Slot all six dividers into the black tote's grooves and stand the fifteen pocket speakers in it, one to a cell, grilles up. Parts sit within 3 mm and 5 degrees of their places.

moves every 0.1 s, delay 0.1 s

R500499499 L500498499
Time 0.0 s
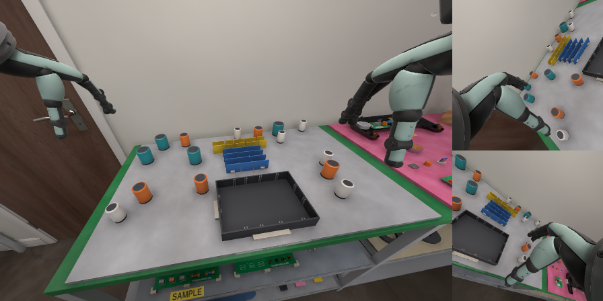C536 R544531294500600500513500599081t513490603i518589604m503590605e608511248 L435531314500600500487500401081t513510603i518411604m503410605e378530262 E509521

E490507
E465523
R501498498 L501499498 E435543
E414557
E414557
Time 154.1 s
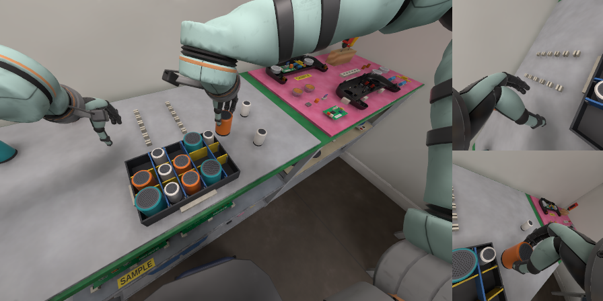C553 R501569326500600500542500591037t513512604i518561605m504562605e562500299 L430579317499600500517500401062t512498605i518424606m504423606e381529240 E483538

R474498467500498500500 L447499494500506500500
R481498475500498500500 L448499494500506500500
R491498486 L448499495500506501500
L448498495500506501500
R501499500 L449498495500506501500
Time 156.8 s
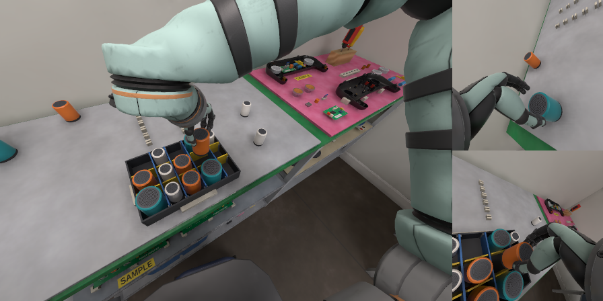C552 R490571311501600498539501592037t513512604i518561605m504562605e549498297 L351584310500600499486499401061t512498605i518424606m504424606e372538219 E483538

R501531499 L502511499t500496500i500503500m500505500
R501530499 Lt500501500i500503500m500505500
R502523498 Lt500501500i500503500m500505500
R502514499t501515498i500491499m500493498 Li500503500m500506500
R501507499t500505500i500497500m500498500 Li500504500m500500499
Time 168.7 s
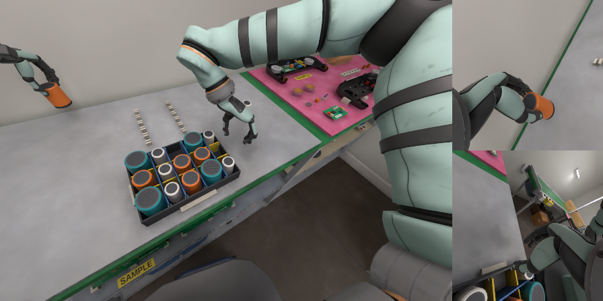C553 R513579322497600492595500469042t513512605i518566605m504567605e556512306 L383571347500600500518501402037t513488605i518439605m503437606e386535250 E483538

R515499548503491500500 L553498479499504499500
R515499548503491499500 L553499479500504500500
R515499548504490499500 L554499479500504500500
R515499547504490499500 L554498479499504499500
R515500547503490499500 L554498479499505499500
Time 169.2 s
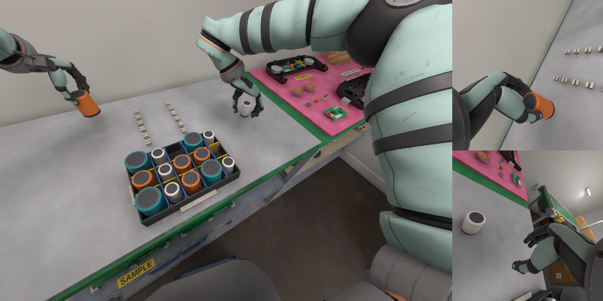C553 R521579349499600496599501486042t513512605i518566605m504567605e551513307 L411569337499600501511501401037t513488605i518439605m504437605e384530245 E483538

R514500546503490500500 L554499479499505499500
R512499539503492500500 L553499479499504499500
R510499529503494499500 L553499479499504499500e513489513
R506500516502496499500 L554498479500504500500e516489515
L554498479500504500500
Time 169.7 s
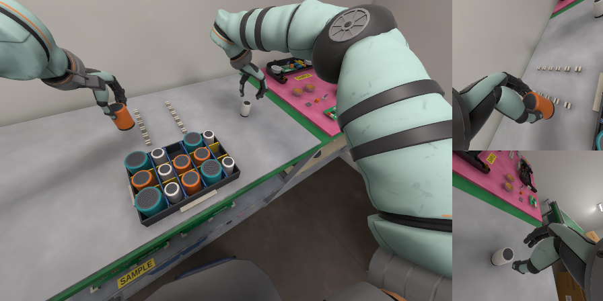C553 R527579372500600499600500502042t513512605i518566605m504567605e544522309 L442569325500600500502500400037t513488605i518439605m504437605e390524250 E483538

L553498478499505500500
L550498479499504499500
L543499483500503499500
L534499487500503500500
L519498492
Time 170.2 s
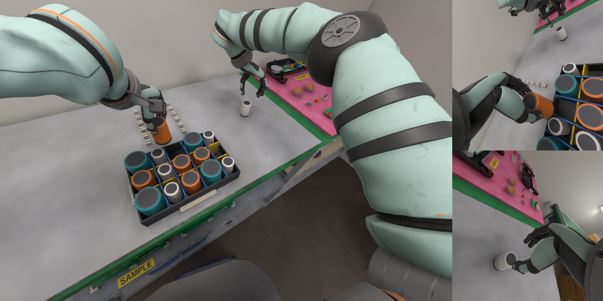C553 R527579373500600500600500503042t513512605i518566605m504567605e544522310 L466569316500600500496500400037t513488605i518439605m504437605e399520258 E483538

hold
R500498498
hold
hold
hold
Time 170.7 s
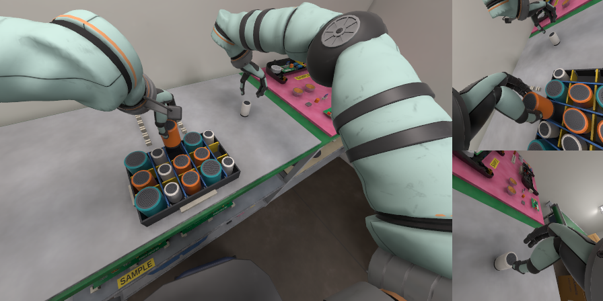C553 R527579373500600500600500503042t513512605i518566605m504567605e544522310 L471569314500600500494500400037t513488605i518439605m504437605e402519260 E483538

hold
hold
hold
R500498497 L499499499
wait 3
R500510498 L501510499500500501500
R499522498t500504500i500498500m500498500 L502523500501500502500
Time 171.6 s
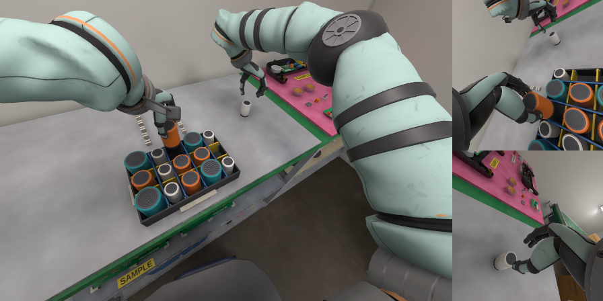C553 R527579373500600500600500503042t513512605i518566605m504567605e544522310 L471569314500600500494500400037t513488605i518439605m504437605e401519260 E483538

R498525499500500501500t500506500i500495500m500495500 L501533500
R498522499 L500537500t502480496
R499512498t499505500i500496500m500496500 L500529498
Rt499499500i500496500m500496500 L500517497t502485497i500509498m500506498
R501498497i500496500m500496500 L501507498t500495500i500503500m500502500
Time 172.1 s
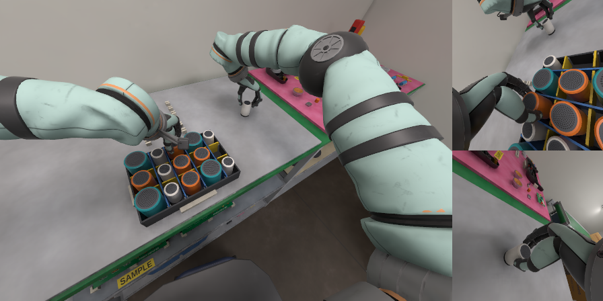C553 R526590373500600500600500503032t513518605i518562605m504562605e544528311 L471586315498600501494500400037t513488605i518439605m504437605e402528263 E483538

Rt500498500i500501500m500496500 L501502499t499500500i500499500m500499500
Rm500495500 Lt499501500i500499500m500498500
Lt499501500i500498500m500498500
Rt501508499i500495500m500499500 Lt500502500i500498500m500497500
Rt501514498i499491499m500499499 L500497499t500505500i500493500m500494500
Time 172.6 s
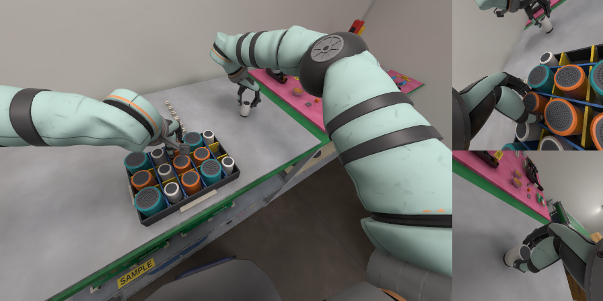C553 R526590373499600500600501503032t513515605i518562605m504557605e544528312 L471588315498600501494501400041t513490605i518437605m503435605e402530264 E483538

Rt501516496i499490498m500498498 L500489499t500505500i500492500m500493500
R501497498t500513497m500496498 L499480498t500501500i500496500m500498500
R501490498t500513497i500491498m500493498 L491473493t500504500i500494500m500494500
R501480497 L481472487t500509500i500490500m500490500
R499469494501501500500 L471477480t500514500i500485500m500485500
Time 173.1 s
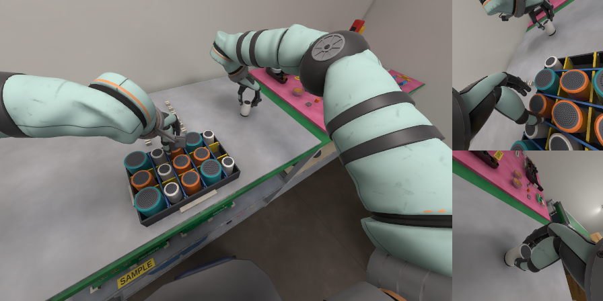C553 R526589373499600500600501503027t513519604i518559605m503558605e544527311 L469581314498600501494501400052t513494605i518429606m503429606e400525261 E483538

R496462489500502500500 L463484476t500514499i500486499m500485500
R490464477500503500500t501515496i499490497 L459487474i500491498
R484472466500504500500t501517496i499489497m501493498 L459488474
R482483458500505500500t501519495i499488497m501492498 L460488475499500500500
R481493455500506500500 L461488476
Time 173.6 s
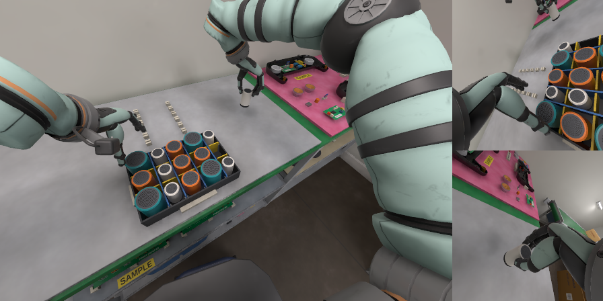C553 R521572362499600501600501498027t513518604i518558605m503558605e546512305 L448572300498600501494501400081t513510603i518414605m503411606e381522235 E483538

R480498454499507500500 L467490479
R480499453499507500500e498494497 L476492484
R480499454499506500500e499497498 L487495492
R480500454499506500500 L497497497
R480500454499507500500
